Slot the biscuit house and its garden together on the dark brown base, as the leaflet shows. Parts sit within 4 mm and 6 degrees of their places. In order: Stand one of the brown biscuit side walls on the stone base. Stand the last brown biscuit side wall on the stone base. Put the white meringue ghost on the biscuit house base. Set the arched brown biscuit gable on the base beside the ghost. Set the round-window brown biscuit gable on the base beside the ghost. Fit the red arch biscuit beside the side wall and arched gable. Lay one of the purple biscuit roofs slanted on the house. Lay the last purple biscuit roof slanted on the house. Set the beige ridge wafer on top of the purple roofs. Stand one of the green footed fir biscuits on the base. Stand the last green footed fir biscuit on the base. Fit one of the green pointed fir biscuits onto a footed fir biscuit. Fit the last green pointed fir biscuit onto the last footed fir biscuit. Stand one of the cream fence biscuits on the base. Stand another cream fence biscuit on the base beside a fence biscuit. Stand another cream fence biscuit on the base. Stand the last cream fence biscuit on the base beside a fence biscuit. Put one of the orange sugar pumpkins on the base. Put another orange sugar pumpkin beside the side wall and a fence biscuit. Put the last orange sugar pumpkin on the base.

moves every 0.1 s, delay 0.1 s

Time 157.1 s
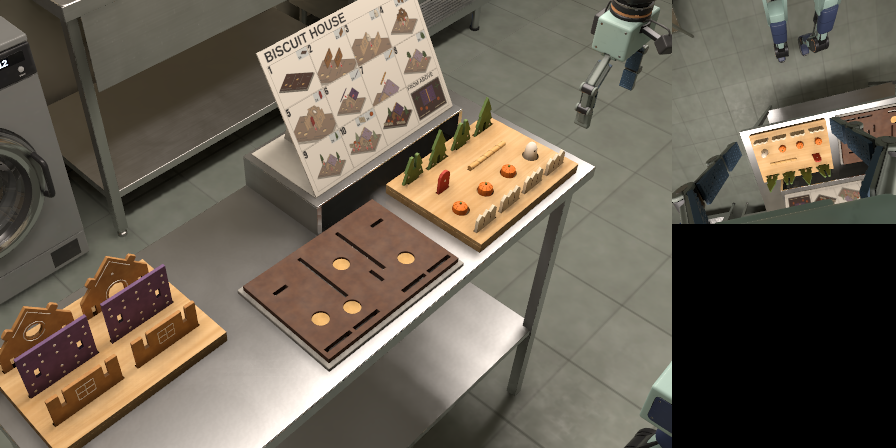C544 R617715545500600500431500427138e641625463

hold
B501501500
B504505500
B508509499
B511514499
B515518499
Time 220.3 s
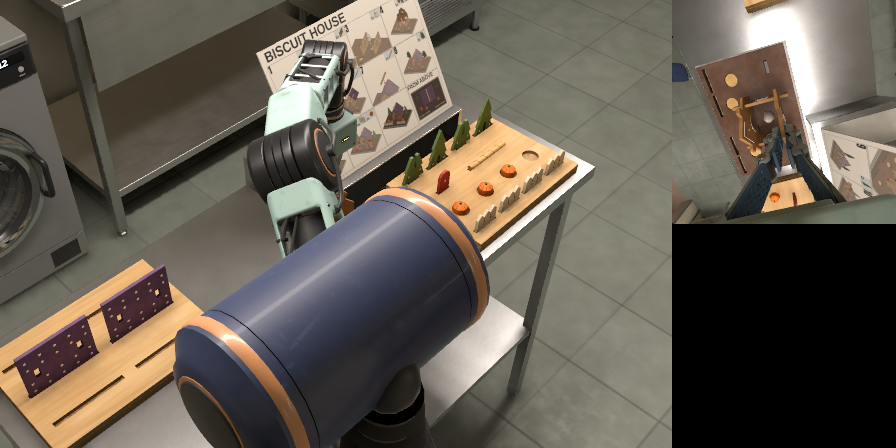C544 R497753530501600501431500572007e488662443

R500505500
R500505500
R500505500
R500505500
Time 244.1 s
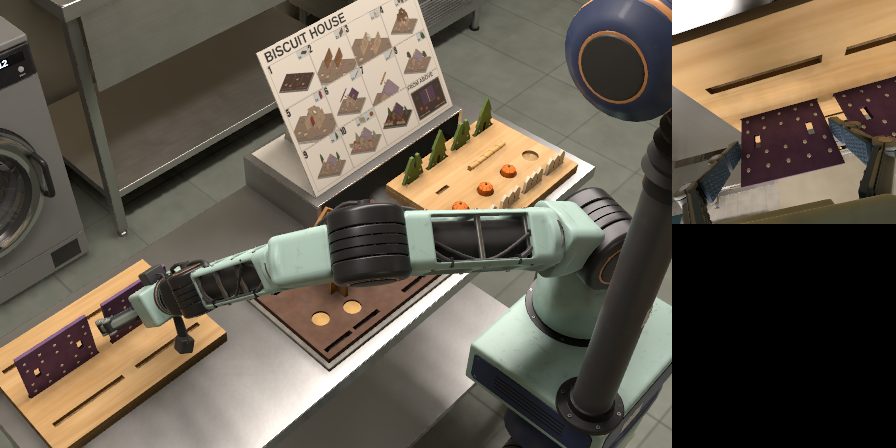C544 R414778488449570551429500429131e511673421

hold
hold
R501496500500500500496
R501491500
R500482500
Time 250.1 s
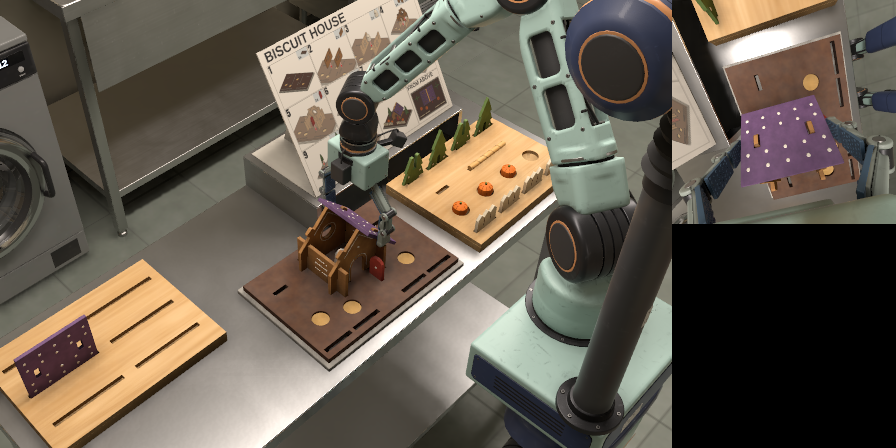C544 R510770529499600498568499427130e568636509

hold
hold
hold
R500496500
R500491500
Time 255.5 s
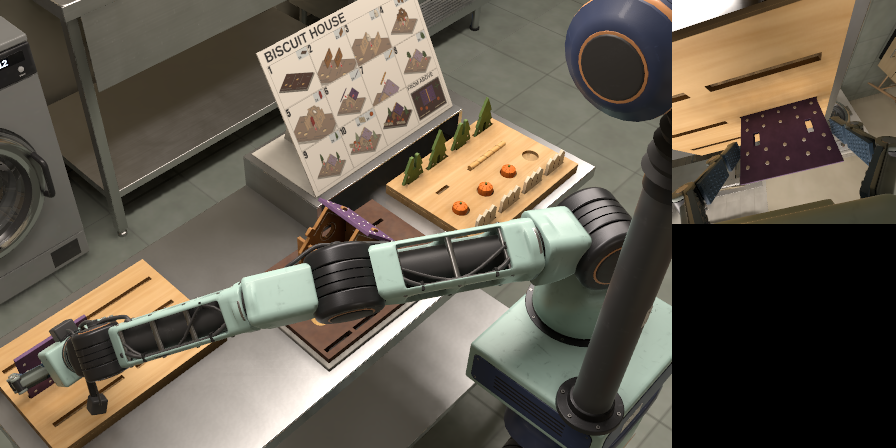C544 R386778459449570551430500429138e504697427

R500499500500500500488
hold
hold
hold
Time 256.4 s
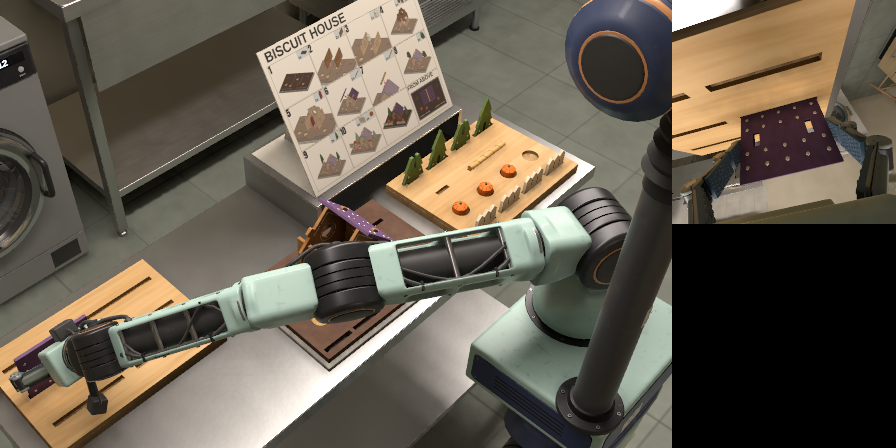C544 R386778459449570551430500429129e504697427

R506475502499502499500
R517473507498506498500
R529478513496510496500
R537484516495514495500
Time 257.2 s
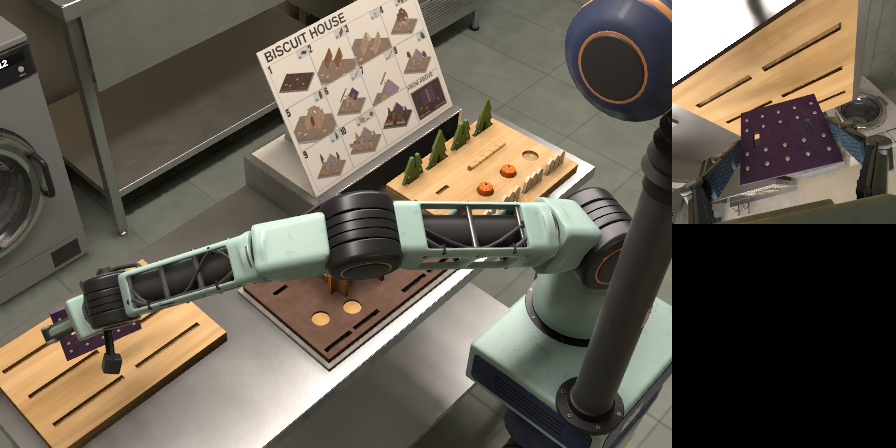C544 R405763468468578553414499450129e509673426

R540495518492517496500
R540496518492518497500
R540495517492518497500
R539495517492517497500
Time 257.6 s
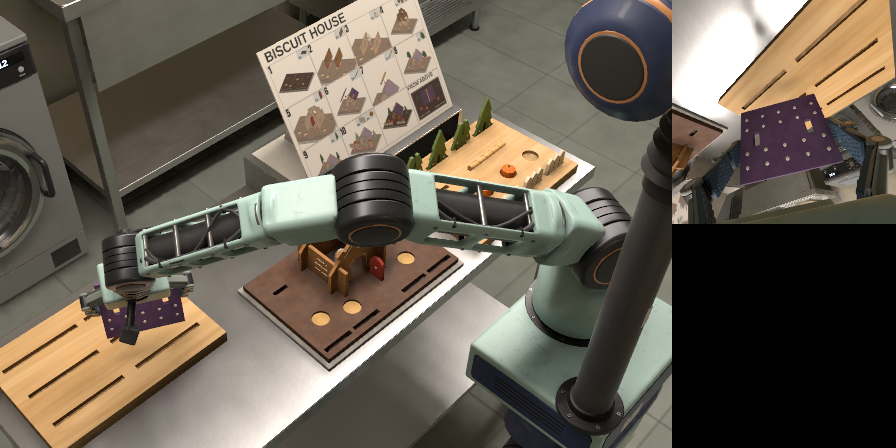C544 R422761476485586549404499473129e512663430

R539495517491517498500
R539495518491517499500e510477520
R539495517492517499500e511477520
R538495517492517499500e512479518
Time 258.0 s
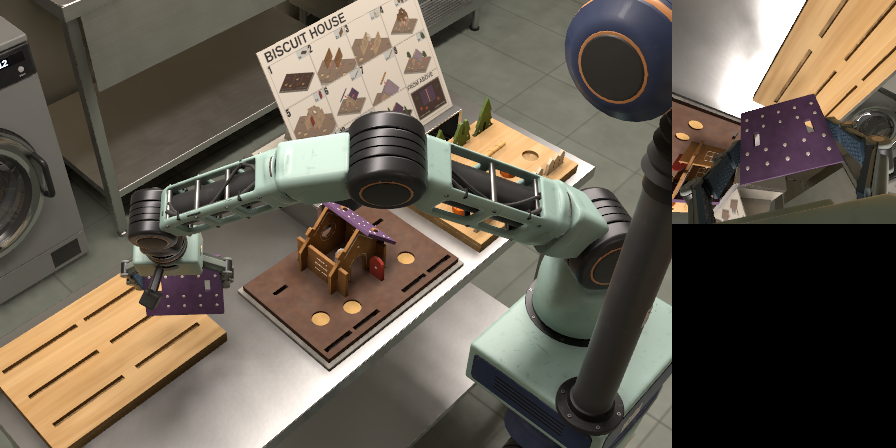C544 R439758484498592540400499499129e516652437

R538495517491517500500
R539496518491517501500
R539497518492517502500
R538499518493517502500
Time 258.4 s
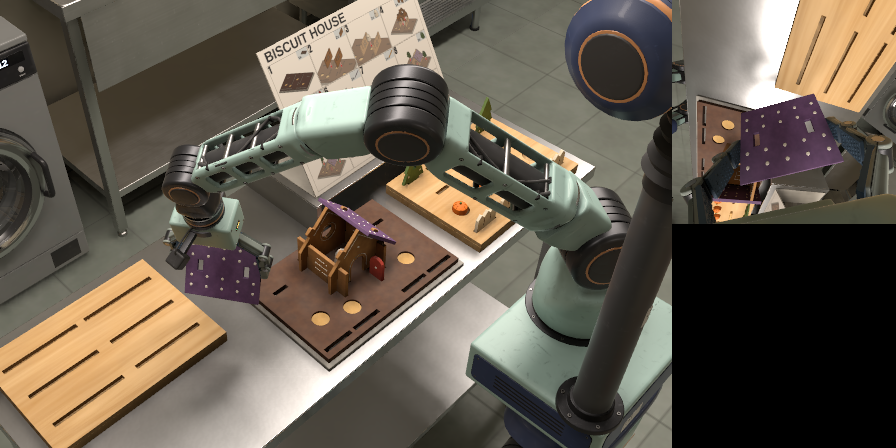C544 R456757491506596527403499524129e522643445

R537500518493517502500
R537501519492516503500
R536503520492516504500
R536506520493517504500
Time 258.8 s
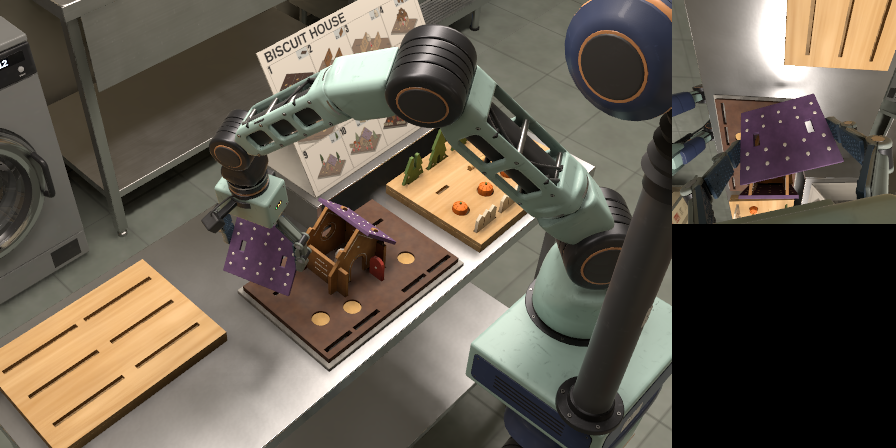C544 R473757500507599514413499548129e529635453

R534509520494516504500
R532514521495514504500
R530517521496511504500
R522515516498507502500
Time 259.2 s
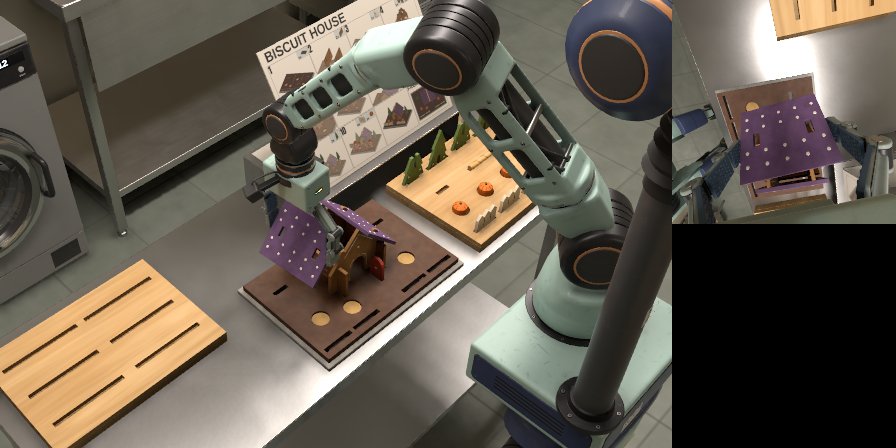C544 R488761509502600504427499568129e535631463

R513511510
R506507505
R503504503500500500500
hold
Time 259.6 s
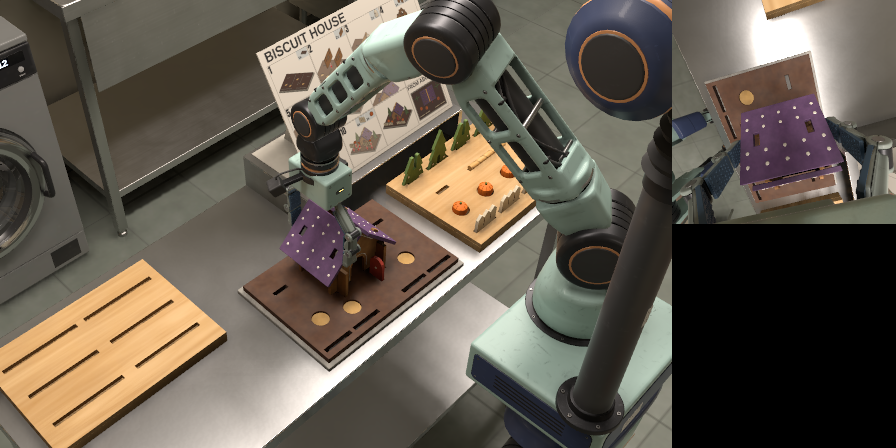C544 R495766514501600501431499573129e535632468

hold
R500500500
hold
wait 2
R501501501
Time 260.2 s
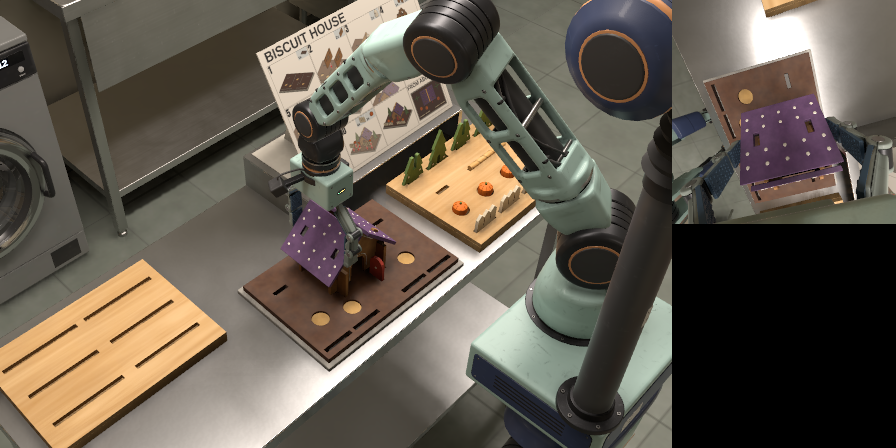C544 R495767515501600501431499573129e535632469

R501501502
R502502503
R503503503
R503504502
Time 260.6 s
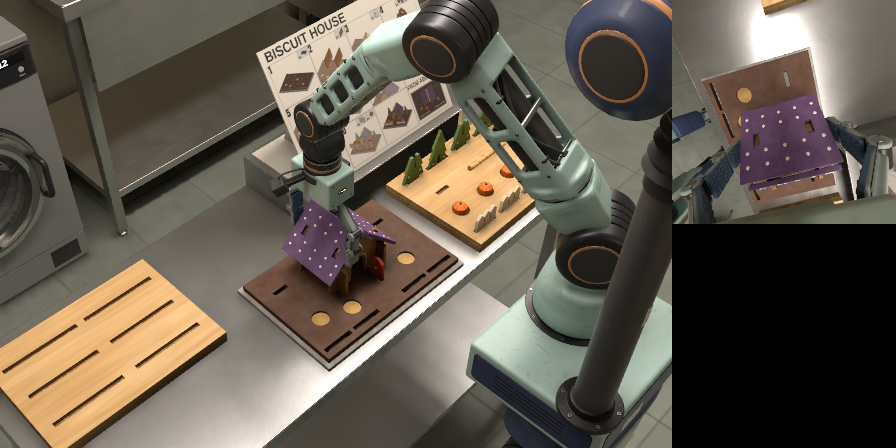C544 R496767516501600501431499573129e535632469

R502504502
R502504502
R503503502
R502502502
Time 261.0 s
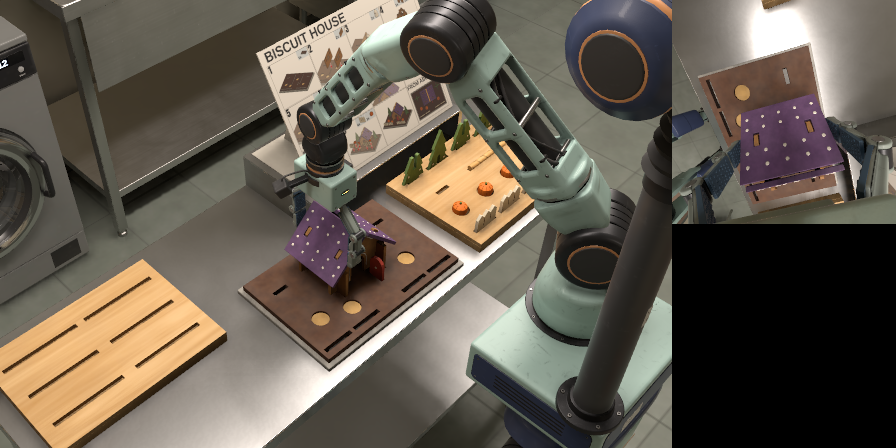C544 R497769516501600501431500573129e535633471

R501501501
hold
R500500500
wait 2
R500500500500500499510
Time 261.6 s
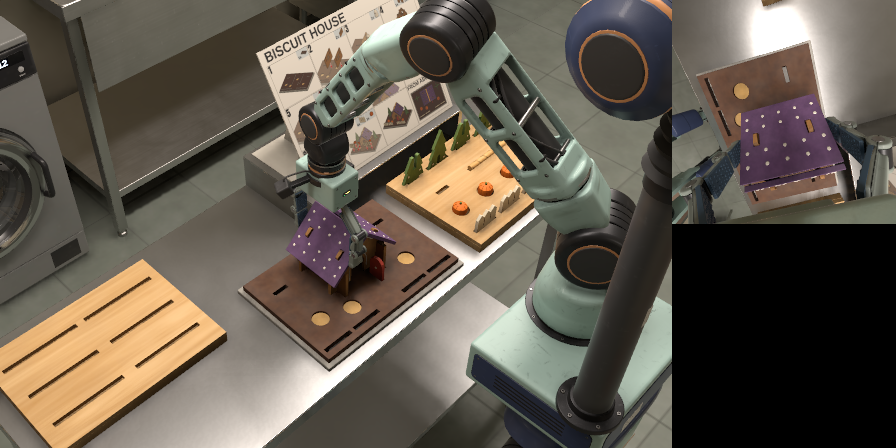C544 R497770517501600501431499573129e535633471

hold
hold
hold
hold
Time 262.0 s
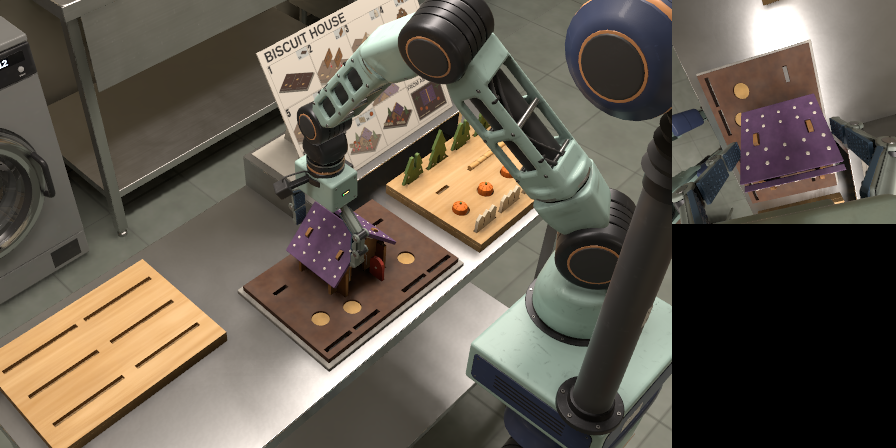C544 R497770517501600501431500573138e534633471

hold
R500496500
R500491500
R500482500
R501474500500500500460
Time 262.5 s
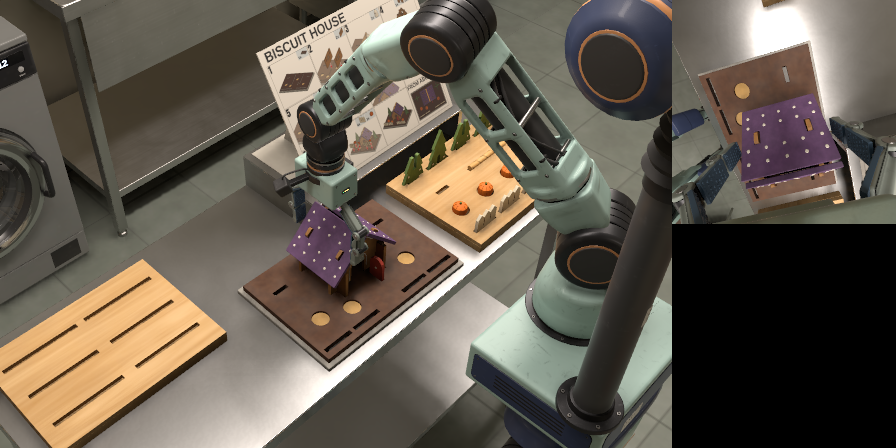C544 R497768517501600501431500573138e535632470

R502463501500500500460
R504455502499500500460
R509451506500499500460
R515453510500499500460
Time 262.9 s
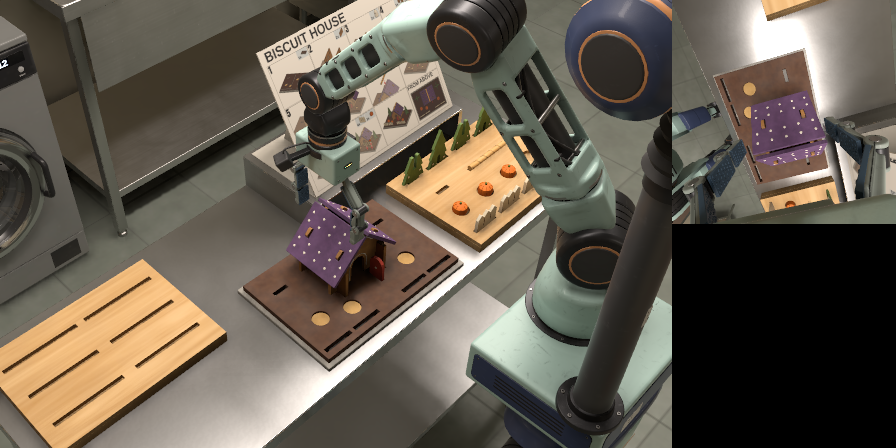C544 R498752517501600501431500573120e544626466

R524462515500500499460
R532473520500500499460
R538487524499500499460
R543499528499500500460
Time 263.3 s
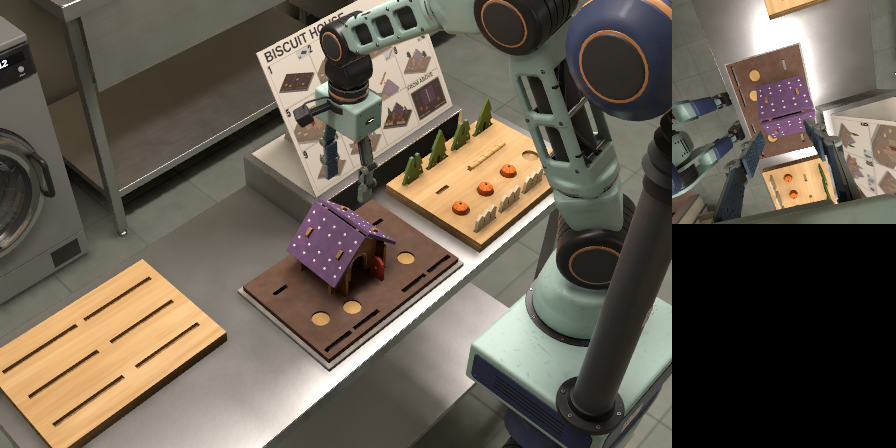C544 R508735523501600501431499572063e556619465

R543510528500500500471
R543516528
R541518528
R539518530
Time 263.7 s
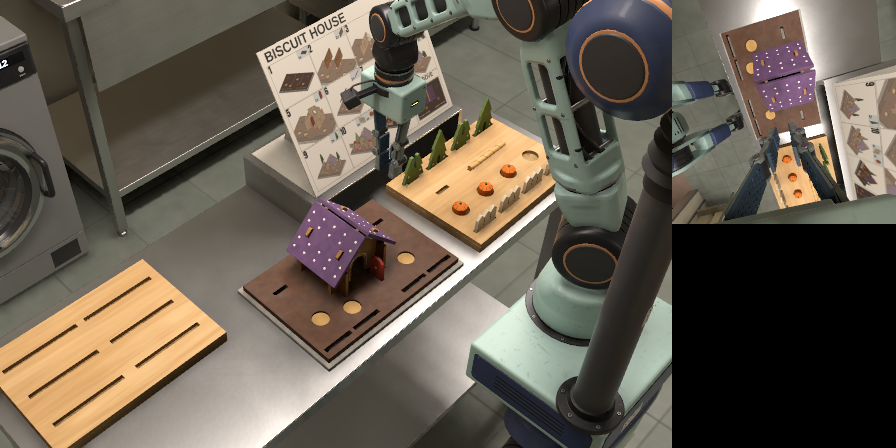C544 R527738536500600501431500572020e560618470

R539518531
R538518532500499500500
R536518534
R535519536
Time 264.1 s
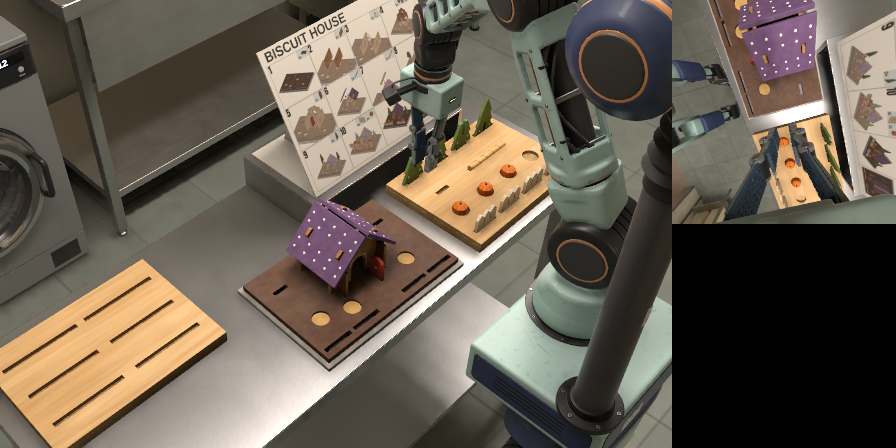C544 R544746549500600500430500572020e559622481

R533519537
R532518538
R532518539
R530518540
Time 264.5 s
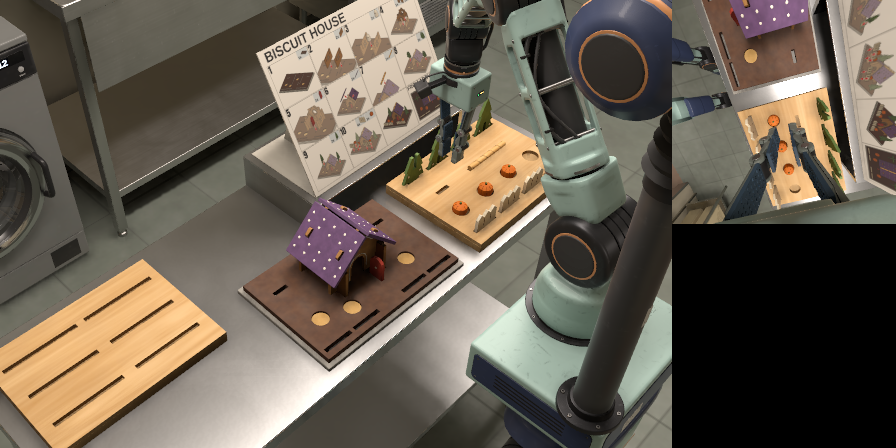C544 R558754566501600500430501571019e559629496

R528518541
R528518541
R528519540
R527521540502499500500
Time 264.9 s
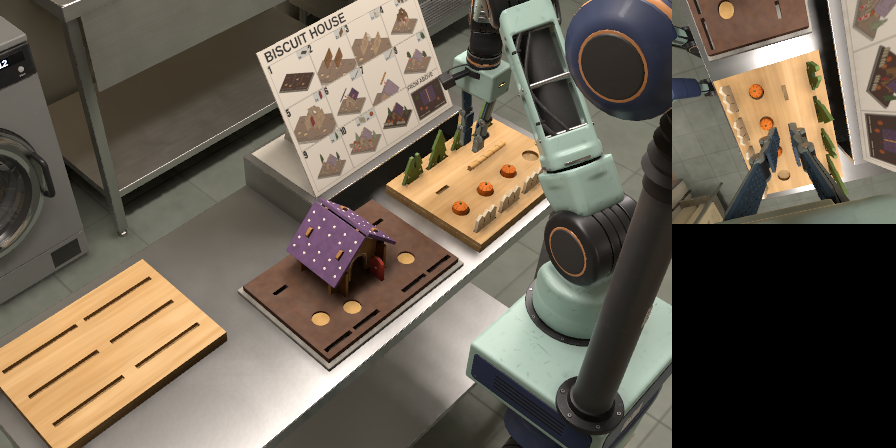C544 R571763584501600499430501571020e562641513

R523525536
R519528529
R511526518
R504519508
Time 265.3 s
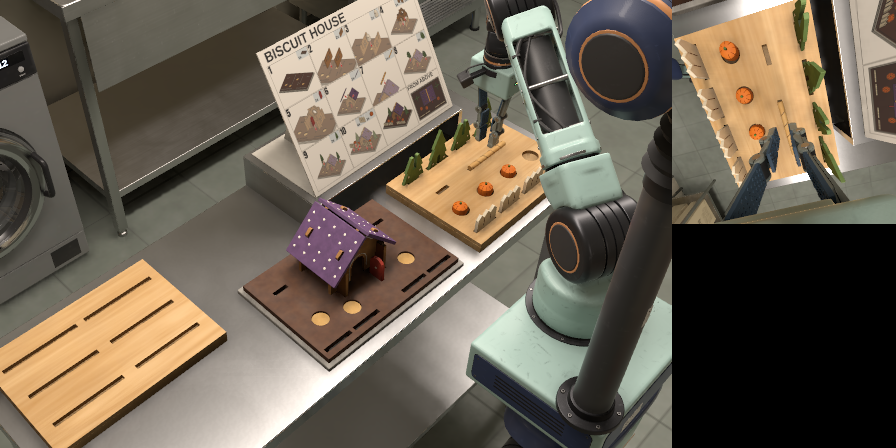C544 R582774599501600500429501571019e568655526

R500511502
R500506500
hold
hold
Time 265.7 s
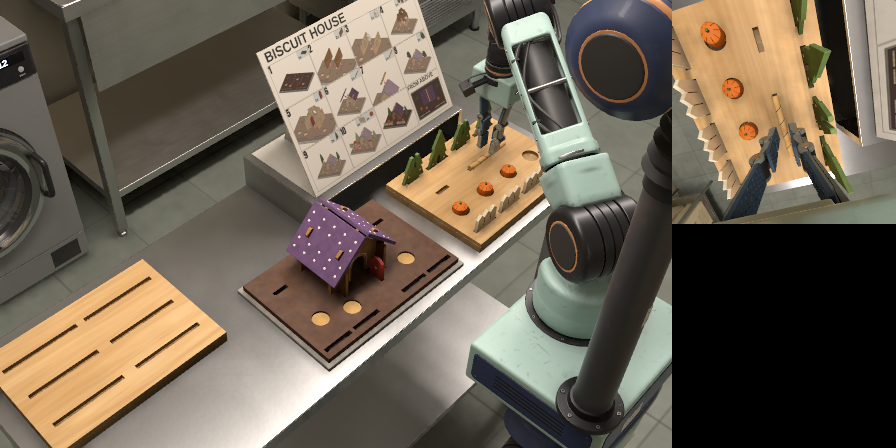C544 R583780601501600501429500571019e569659529

hold
hold
hold
R500504500
R500507500
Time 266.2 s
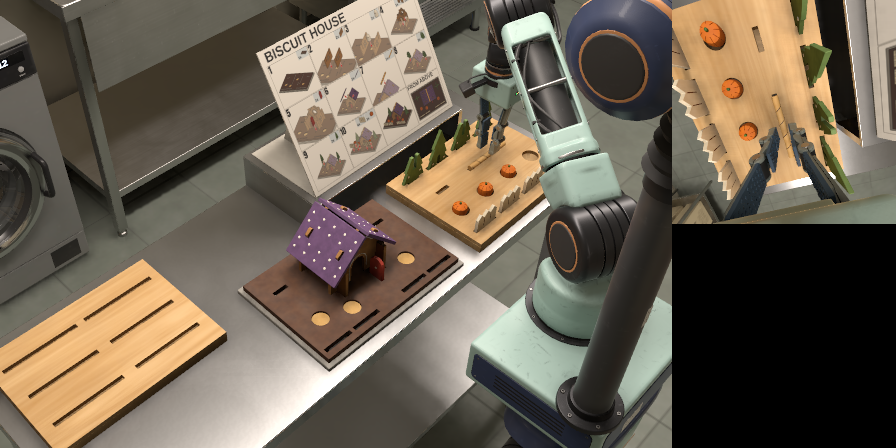C544 R583780601501600501429500571020e569659529

R500509500
R500509500
R500508500
R500505500
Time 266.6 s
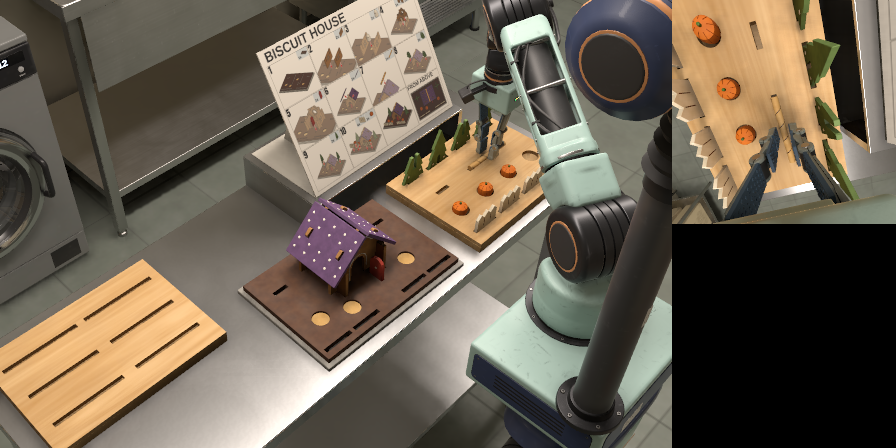C544 R583784601501600501429500571020e569661530

R500502500
R500501500
R500501500500501500492
hold
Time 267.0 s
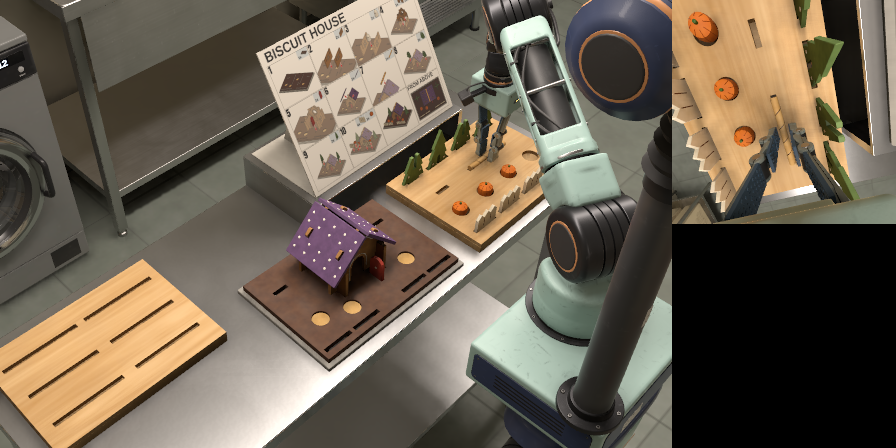C544 R583785601501600501429500571019e569662530

hold
hold
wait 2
R500496500
R500491500
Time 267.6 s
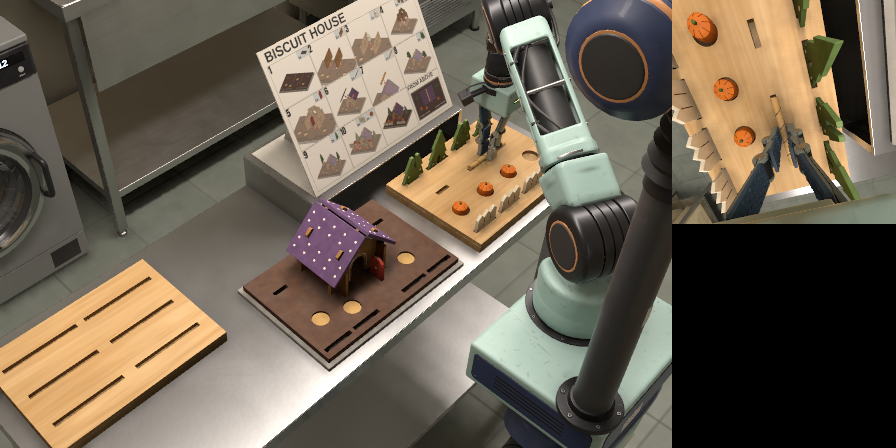C544 R583785601501600501430500571012e569662530

R499483499500499500500
R497477496500498500500
R488472489500494500500
R479473480499490500500
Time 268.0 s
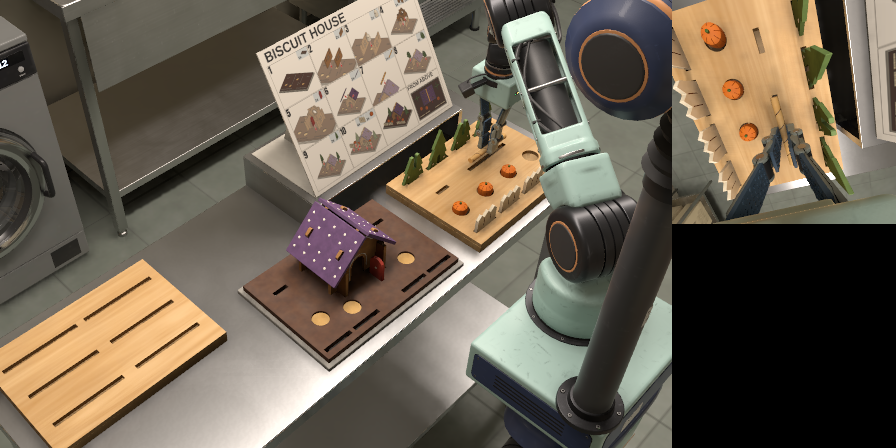C544 R582778600501600501429500570012e568657528

R473478474499486500500
R471484471499483500500
R470488471499482500500
R469489470499482500500
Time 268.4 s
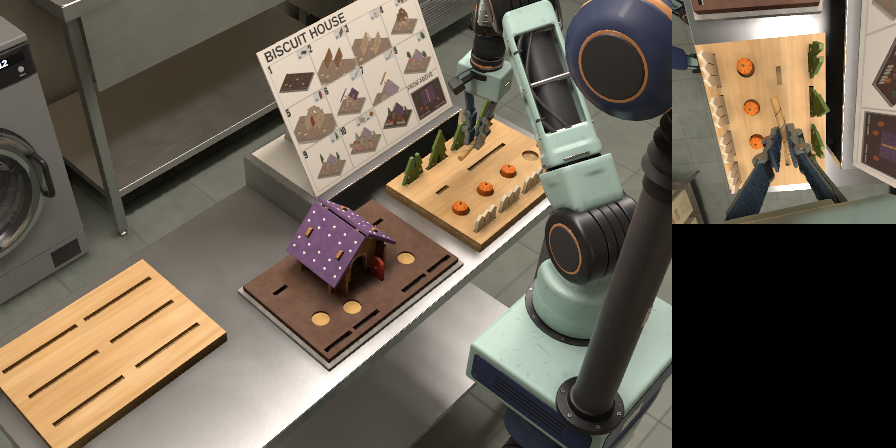C544 R572768590500600501416500554012e565645518

R469489470500483500500
R469489470500482500500
R469489470499482500500
R469489470499482500500
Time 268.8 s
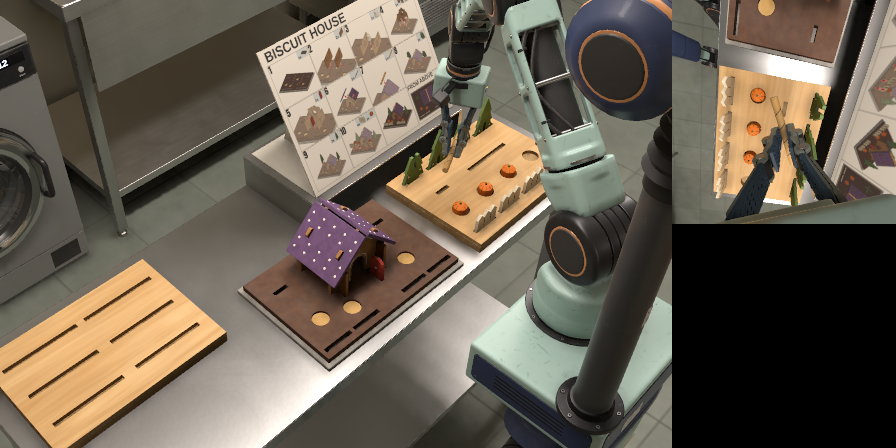C544 R558763577500600502405500530012e561636508

R469489470499482500500
R469489470499482500500
R470489471499483500500
R469489470500482500500
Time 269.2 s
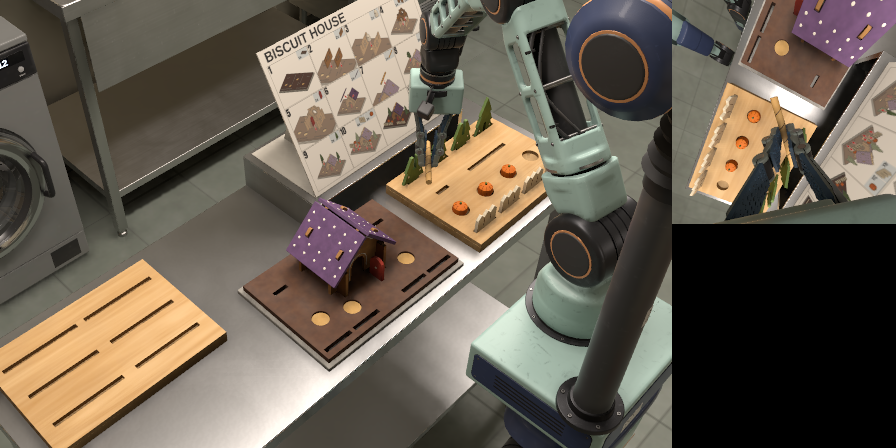C544 R545758563500600501400500503012e560630498

R470489470500482500500
R469489470499482500500
R470489471499483500500
R470489471499483500500
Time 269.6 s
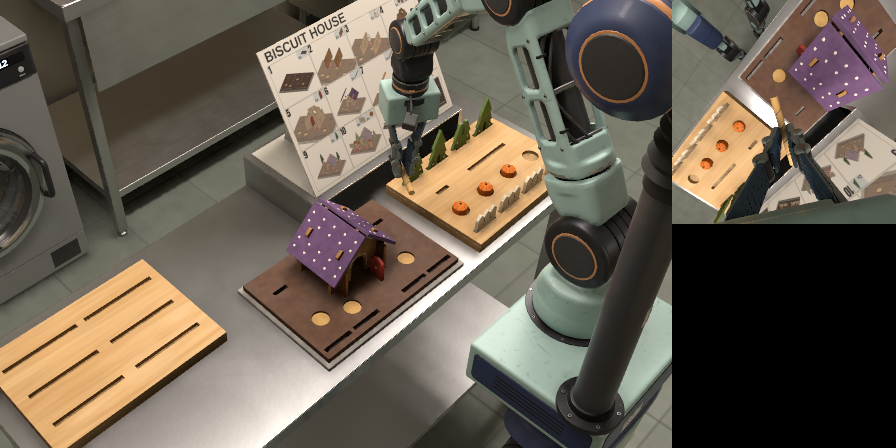C544 R531753550500600501403500475012e559625489

R470489471500482500500
R469489470500482500500
R469491470500482500500
R468493470499483500500
